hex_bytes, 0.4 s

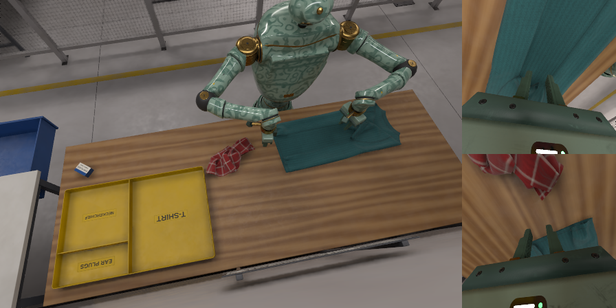R 144 1013 540, 0 100 -1, 2 1 100, 29. L 547 1001 623, -1 100 1, -48 -1 88, 29. Base. Camera 1137, -2 91 42, 100 3 0

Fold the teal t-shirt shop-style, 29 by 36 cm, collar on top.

72B9DA8398097F6B25B17B9571284B809802486B1B800800800
